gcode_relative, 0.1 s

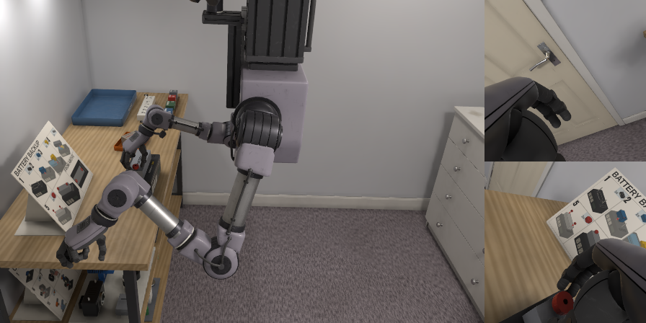R 482 -344 149, 0 -2 -100, 84 55 -1, 34, tips 15 22 124, 23 72 126, 5 72 126, -11 40 66, -27 38 59. L 469 349 281, -1 0 -100, -96 -26 1, 60, tips 15 -9 124, 24 -84 125, 5 -84 125, -11 -40 66, -27 -37 59. Base. Camera 110 1257 1099, -3 -87 -50, -100 1 4

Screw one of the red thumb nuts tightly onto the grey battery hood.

T1 G91 G1 X-0.4 Y-0.1 Z0.1 A-0.1 B0.1 C10.8 S28.4
T1 M100 (thumb) 0.2 3.4 0.0
T1 M100 (index) -0.4 -3.0 0.0
T1 M100 (middle) 0.0 -3.0 0.0
T2 G91 G1 X0.0 Y0.0 Z0.0 A0.0 B0.0 C0.0 S60.1
